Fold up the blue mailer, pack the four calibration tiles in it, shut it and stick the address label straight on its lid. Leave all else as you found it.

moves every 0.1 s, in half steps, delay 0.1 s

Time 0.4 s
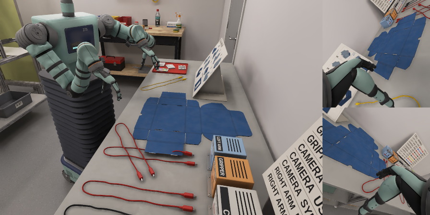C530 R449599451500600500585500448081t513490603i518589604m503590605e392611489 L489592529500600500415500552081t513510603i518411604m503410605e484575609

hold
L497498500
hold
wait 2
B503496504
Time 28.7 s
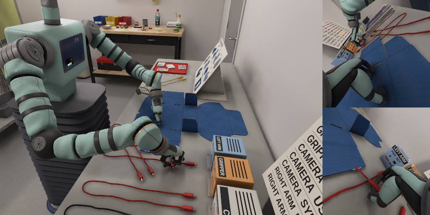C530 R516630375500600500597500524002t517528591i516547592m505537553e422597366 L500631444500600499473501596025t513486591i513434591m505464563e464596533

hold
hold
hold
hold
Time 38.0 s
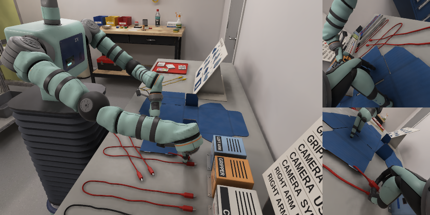C530 R529628383500600501539499592003t516527591i515547592m505538553e455572382 L497629432500600499490501599059t512510603i513414605m505464562e467592521

R503496500e527452524
Re511482509
hold
hold
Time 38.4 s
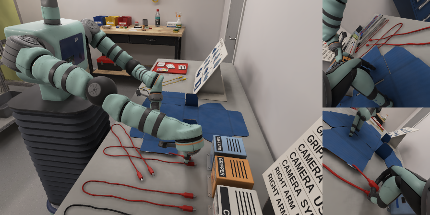C530 R530628383500600501539499592003t516527591i515546592m505538553e460563386 L497629432500600499490501600059t512510602i513414605m505464562e466592521

hold
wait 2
R500496500
hold
Lt504494501
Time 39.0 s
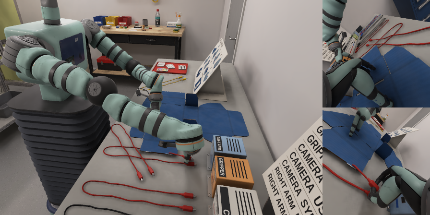C530 R530628382500600500539500592002t516527591i516546592m505538553e461563386 L497629432500600499490501599059t512510602i513414605m505464562e466592521

hold
hold
hold
hold
hold
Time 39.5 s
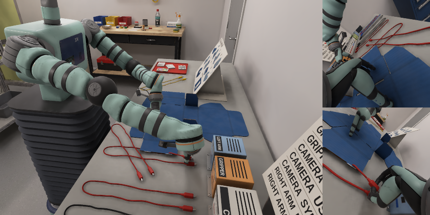C530 R530628382500600500539500592002t517528591i516546592m505538553e460563386 L497629432500600499490501600059t513510602i513414605m505464562e466592521

hold
R500496500499500502500
hold
R500496500500500500500
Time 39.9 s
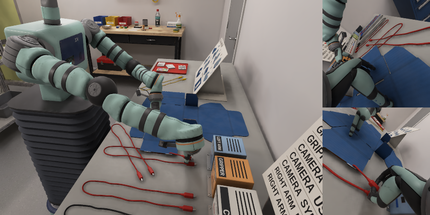C530 R530628382500600500539500592002t517528591i516546592m505538553e460563386 L497629432500600499490501600059t513510602i513414605m505464562e466592521

hold
hold
hold
hold
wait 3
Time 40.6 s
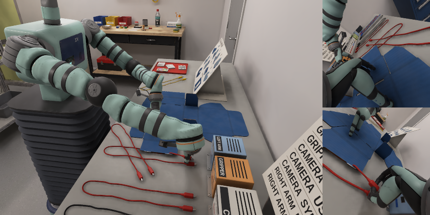C530 R530628382500600500539500592002t517527591i516546592m505538553e460564386 L497629432500600499490501600059t513510602i513414605m505464562e466592521

hold
hold
hold
hold
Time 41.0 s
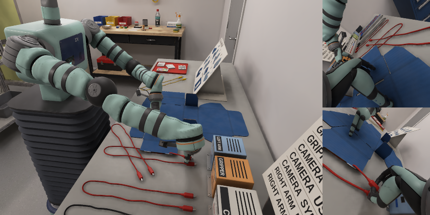C530 R530628382500600500539500592002t517527591i516546592m505538553e460564386 L497629432500600499490501600059t513510602i513414605m505464562e466592521

Rt501522486i505480483 Li502514503
hold
Lt503494501
hold
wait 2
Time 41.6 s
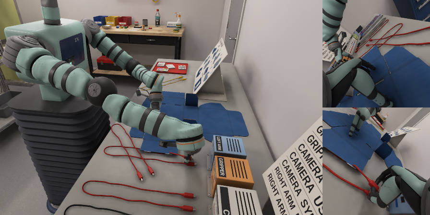C530 R530628382500600500539500592003t517527591i516546592m505538553e460564386 L497629432500600499490501599059t513510602i513414605m505464562e466592521

hold
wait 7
Rt500522485
hold
hold
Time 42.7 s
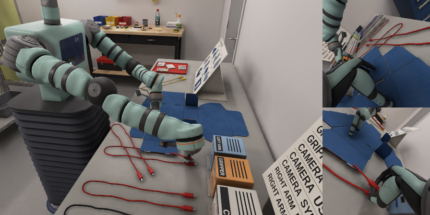C530 R530628382500600500539500592003t517527591i516546592m505538553e460564386 L497629432500600499490501599059t513510602i513414605m505464562e466592521

hold
hold
hold
hold
Lt502494501
Li501514503
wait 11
R504500498496500492500e467560474
R504500498493502484500
R501498496492502481500
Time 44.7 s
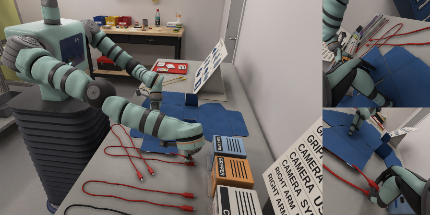C530 R531628382502600499538500592003t516527591i516546592m505538553e458569384 L497629432500600499490501599059t513510602i513414605m505464562e466592521

R506498499494500482500
R511498499495500483500
R514498498495500483500
R514498498496500486500t499522484
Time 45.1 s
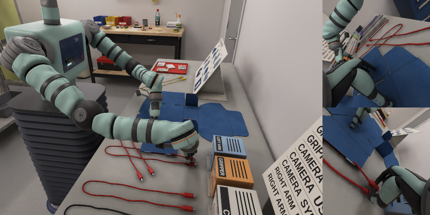C530 R533628382515599493539500592003t517527591i516546592m505538553e450580379 L497629432500600499490501599059t512510602i513414605m505464562e467592521

R514498496496500492500
R512498494498500496500
R508498496
R505498497
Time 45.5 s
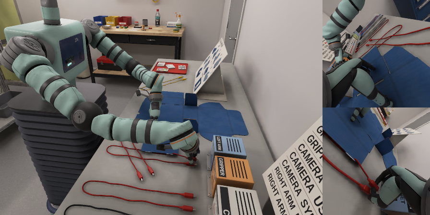C530 R535628381522597491539500592003t515527591i516546592m505538553e449581379 L497629432500600499490501599058t513510602i512414605m505464562e467592521

Li503514503
hold
L498524506
hold
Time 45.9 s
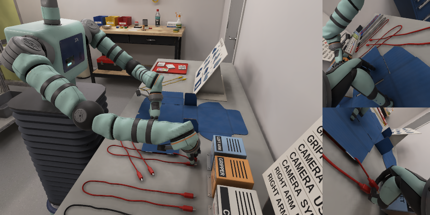C530 R536628381522597491539500592003t515527591i516546592m505538553e450580379 L498629432500600500489501599058t513510602i512414605m505464562e467592521

Li504514503
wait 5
Li504514503
hold
hold
hold
Li505514503
hold
hold
hold
hold
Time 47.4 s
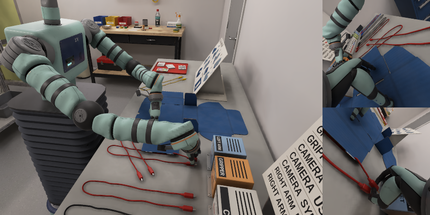C530 R536628381522597491539500592003t515527591i516547592m505538553e450580379 L498629432500600499489501599058t514510602i513414605m505464562e467592521

hold
hold
hold
hold
hold
hold
hold
Li503514502
hold
hold
hold
hold
hold
hold
hold
hold
hold
Li503514503
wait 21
Lt501495501
hold
hold
hold
hold
hold
hold
hold
hold
hold
hold
hold
hold
hold
hold
hold
hold
hold
hold
hold
Rt502522485 L498526506
R503496500 L498530506
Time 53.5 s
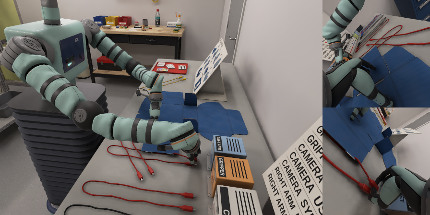C530 R536628381522597491539500592003t515527591i516547592m505538553e450580379 L498629432500600499489501599058t513510603i513414605m505464562e467592521

R508498496
R512498494
R516498493500502500500
R515498491500506500500
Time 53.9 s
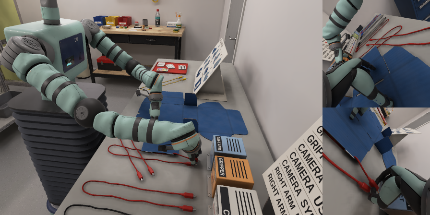C530 R537628380522597491539500592003t515527591i516546592m505538553e452578380 L498629432500600499489501599058t513510603i513414605m505464562e467592521

R513496487498512499500
R509496482500518500500
R503498474500522500500
R497498472500526500500t500520488 Lt501495500
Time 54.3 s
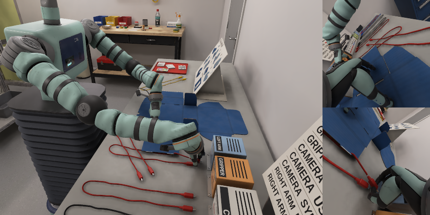C530 R539628378521597489547500588001t517528590i516546592m505538553e453576381 L498629432500600499489501599058t513510603i513414605m505464562e467592521

R491498470500528500500
R488498470500528500500
R490498477500520500500
R494498482500512500500
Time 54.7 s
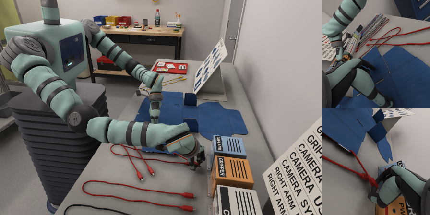C530 R537628372519597484563500578001t517529589i516546592m505538553e446582376 L498629432500600499489501599058t513510602i513414604m505464562e467592521

hold
hold
R501500496500502500500
hold
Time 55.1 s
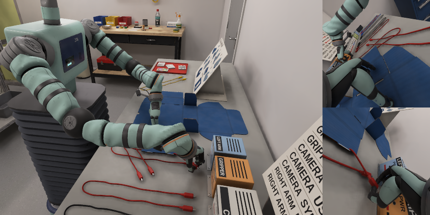C530 R536628370518597483567500574001t517528589i516546592m505538553e444584374 L498629432500600499489501599058t513510602i513414604m505464562e467592521

Lt501494501
Li504514503
Rt499520489i505480482
hold
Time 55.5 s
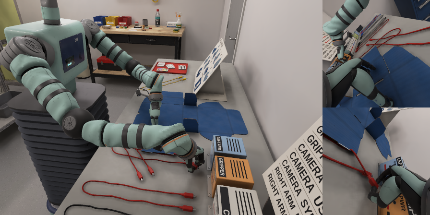C530 R535628370518597483568500574001t517528589i516546592m505538553e444584374 L498629432500600499489501599058t514510602i513414604m505464562e467592521

hold
hold
hold
hold
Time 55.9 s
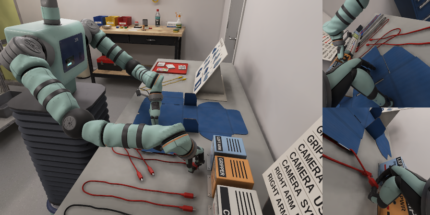C530 R535628370518597483568500574001t516528589i516546592m505538553e444584374 L498629432500600500489500599058t514509602i513414604m505464562e467592521

hold
hold
Lt500494501
hold
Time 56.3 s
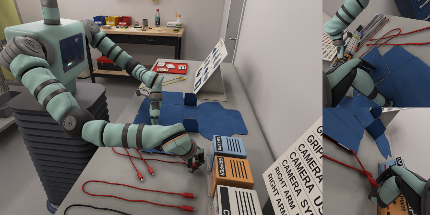C530 R535628370518597483568500574001t516528589i516546592m505538553e444584374 L498629432500600500489500599058t514509602i513414604m505464562e467592521

hold
hold
hold
hold
Lt500495501
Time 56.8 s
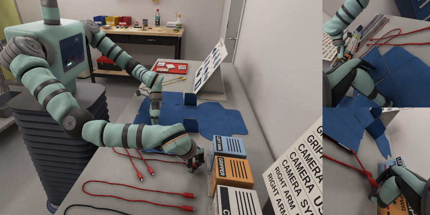C530 R535628370518597483568500574001t516528589i516546592m505538553e444584374 L498629432500600500489500599058t514509602i513414604m505464562e467592521

hold
hold
hold
Rt499519490i505479481
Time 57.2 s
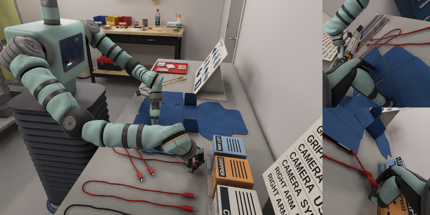C530 R535628370518597483568500574001t516528589i516546592m505538553e444584374 L498629432500600500489501599058t513510602i513414605m505464562e467592521

hold
hold
hold
hold
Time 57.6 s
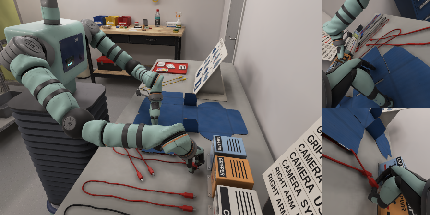C530 R535628370518597483568500574001t515528589i516546592m505538553e444584374 L498629432500600500489500599058t513509602i513414605m505464562e467592521

hold
hold
hold
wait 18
R506500502500486497500
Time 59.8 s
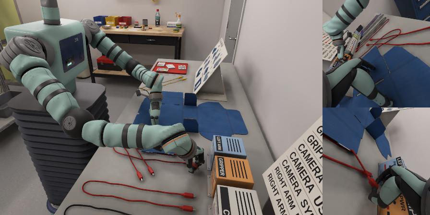C530 R535628370518597483568500574001t515528589i516546592m505538553e444584374 L498629432500600500489500599058t513509602i513414605m505464562e467592521

R511502509497472495500
R516502513495468493500
R517498514496472492500
R515496510495480493500
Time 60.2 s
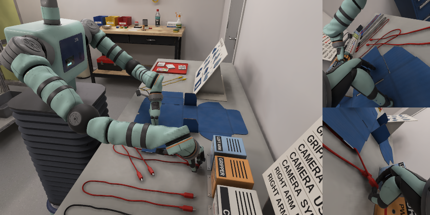C530 R538628373525596485553500585001t515528589i516546592m505538553e447581376 L498629432500600500489500599058t513509602i513414605m505464562e467592521

R512498502497488495500
R506498489500494497500
R502498478t500519491i505479480
R500498472500504500500
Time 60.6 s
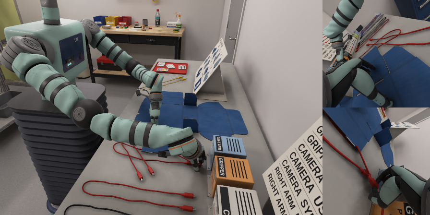C530 R539628373529595485546499589001t515528589i516546592m505538553e450579378 L498629432500600500489500599058t513509602i513414605m505464562e467592521

R499498469499508502500
R499498473499506502500
R499498479500504500500
Rt501520487i504480484
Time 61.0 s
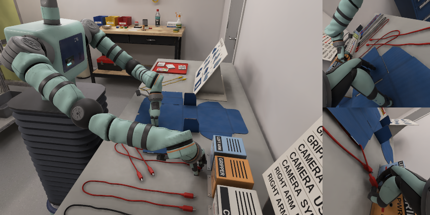C530 R539628368528595484549500587001t517529590i516546592m505538553e450577377 L498629432500600500489500599056t513508603i513414605m505464562e467592521

R500498490500502500500
R502498494t501517490i503485489
Rt502518489i504484488
Rt502518488i504483487
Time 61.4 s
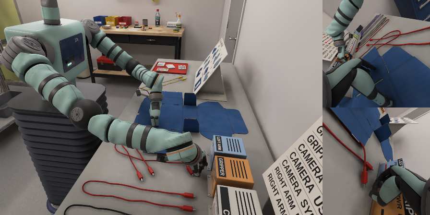C530 R539628367528594484551500586000t516533589i517541589m505538553e450577376 L498629432500600499489501599057t513509603i514415605m505464562e467592521

Rt502520487
Rt502520486
Ri504483485 L500498500500500500500i502513502
Ri504484486
Rt502518486i504485486 Lt500500501
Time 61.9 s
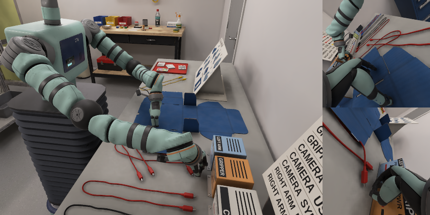C530 R539629366528595484551500586000t516534590i516541591m505538553e450577376 L498628432500600499489500599051t513506603i515421606m505464562e467591521

Lt499503501
Rt502518485i504485485
Rt502517486i504486486m500500499 Li500506501
Rt501512490i503490490m500501498 L499504504i499505501
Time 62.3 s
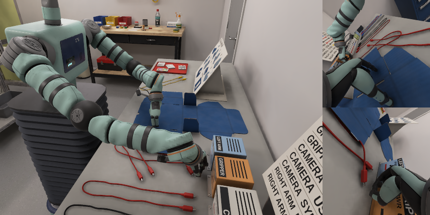C530 R539628366528595484551500586000t516534590i516541590m505538553e449578376 L498628431500600499489501599052t513508604i515423606m505464562e467592521

Rt500508493i502494494
Rt500503496i502498497m500501498
Rt499498499i501502500m500501498 Li499504500
Rt498496501i500504502m500499501
Rt499497501m500498503 Li498503500
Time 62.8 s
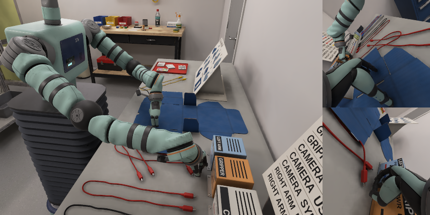C530 R539628366528595484551500586000t516533588i518542589m505539550e449578376 L498628431500600498489502599052t512508604i514423607m505464562e467592521

Rt499500500i499499500m500498505
Rt501511494i501490493m500499505 Lt500501500
Rt499500501i499501501m500499509 Li498503500
Rt500499502i500503502 Lt501501500i498502500
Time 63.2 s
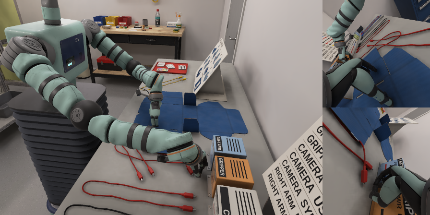C530 R539628366528595484551500586000t515533588i517542589m505537556e449578376 L498628431500600498489502599053t512509604i514423607m505464562e467592521

Rt500497502i500505503m500500503
R493492505503506500500t500491501i498511501m500500502 Lt501500500
R485486509506514499500t500487501i498515500
R473482517511526499500t499484501i497517500
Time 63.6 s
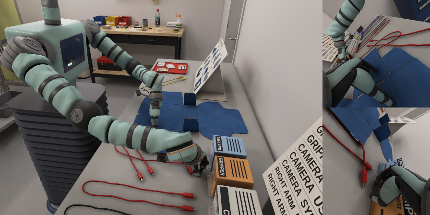C530 R539628367528595484552499585000t515530590i516548592m505536561e448579376 L498628431500600498490502599053t513509604i513423606m505464562e467592521

R463478527517536498500t499487501i498513500 Li499502500
R461482535518542499500t499492500
R468490543521544499500 Li499501500
R472496547521544499500
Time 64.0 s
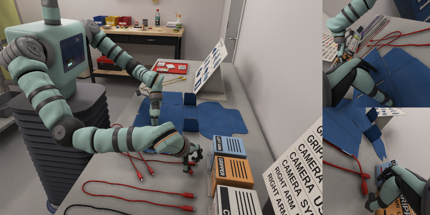C530 R532624372525596487572491569025t514514591i513565592m505536562e435590370 L498628431500600498489502599053t513509604i513423606m505464562e467592521

R474498548521542499500t500501500i500499500
R473500550521542499500t500501500 Lt500499500
R471500549521544499500
R474500546518544499500e472546541 L502506504
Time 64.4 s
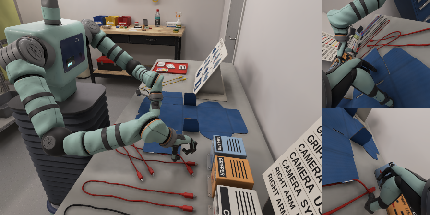C530 R526624382522597494590481540025t513513591i513566592m505536562e425600372 L498628432500600498489502599053t513509604i513422606m505464562e467592521

R477500541518542499500 L502512504
R482506532516532500500 L502518504
R487516523508516499500 L502524504
R496522512 Lt500499500
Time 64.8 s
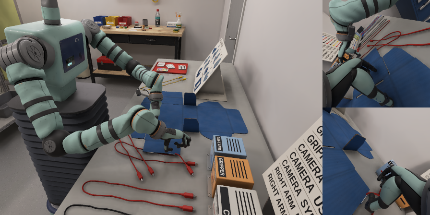C530 R521624391523597501597477508025t513513591i513565592m505536562e419608380 L497628432500600497490503599053t513508604i513422606m505464562e466592521

R502522504 L503526503i500502500
R508514499499500502500 Lt500498500
R515508497 Lt501497501
R518502497 Lt501496501i501502501
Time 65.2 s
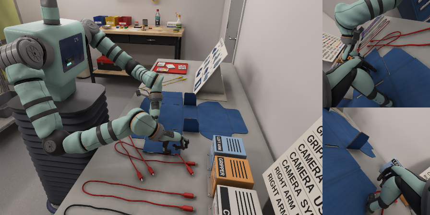C530 R520629393523597501597477506025t513513591i513565592m505536562e418610382 L497628431500600497490503599054t512509603i512423606m505464562e466592521

R519502495 Lt501495501
R521502496 Lt501494501
R521502496 Lt501494501
R519502492 Lt501495500
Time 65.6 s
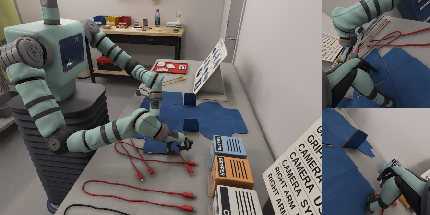C530 R524629392522597501597478506025t513513590i513565592m505536562e422608383 L497628432500600497489503599053t513509603i513422606m505464562e466592521

R519502489
R517502485
R513502480 Lt501496501
R511502480 Li501504501
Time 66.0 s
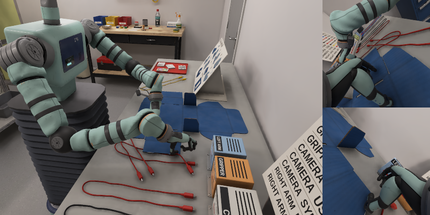C530 R527629391522598501597478506026t515512590i513565592m505536562e425607382 L497628432500600498489502599053t513508603i513421606m505464562e466592521

R507504482
R504502485t496502500
Rt494502500 Lt501496500i501503500
Rt493502500 Li501502500
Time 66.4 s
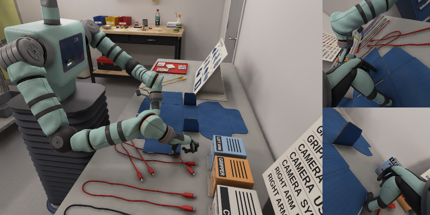C530 R528629389522598501597478506026t517512590i513565592m505536562e425606381 L498628432500600498489502599053t513508603i513421606m505464562e466592521

Rt492502500
hold
hold
hold
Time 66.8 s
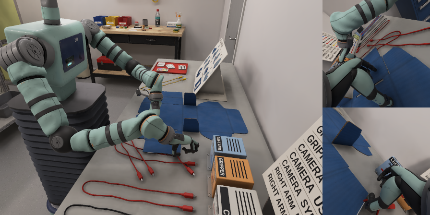C530 R529629388522598501597478506024t513514590i513565592m505536562e425606381 L498628432500600498489502599053t513508603i513420606m505464562e466592521

hold
Li500504501
hold
Rt499499500
Lt502497500
